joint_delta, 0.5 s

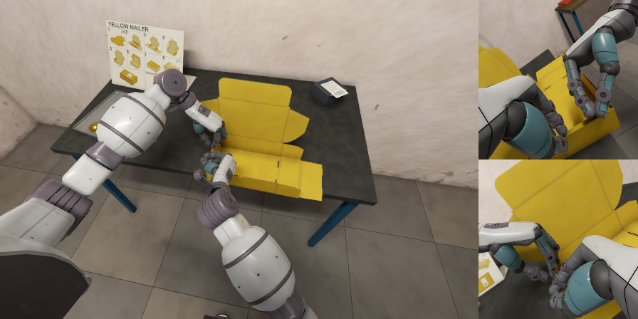R joints 13 4 -49 109 -36 -54 119, 544 215 890, 49 74 -46, 81 -59 -8, 0, tips 21 50 153, 30 65 154, 6 60 152. L joints 40 36 -25 92 78 -89 -65, 624 220 887, 0 0 -100, 2 100 0, 3, tips 22 -44 154, 30 -66 155, 6 -68 155. Torso joints 549. Base. Head 11 54. Camera 124 14 1519, 57 12 -81, 20 -98 0

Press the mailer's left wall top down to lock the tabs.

R501498500497503496497500t500503498i499498499m499503502 L496496497489495508489498t500489497i500506498m500507498 T499 B500500500
